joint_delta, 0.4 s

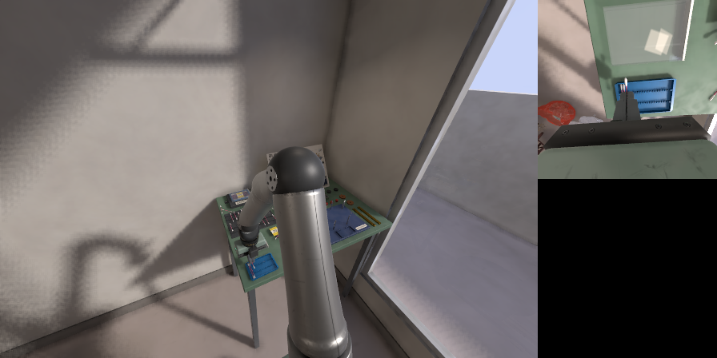R joints 14 27 15 124 -13 30 9, 454 -7 45, 1 0 -100, 2 -100 0, 1. Torso joints 535. Base. Camera 14 113 719, 77 -35 -53, -41 -91 0

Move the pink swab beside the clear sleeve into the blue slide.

R489505488527496473519499 B500500500
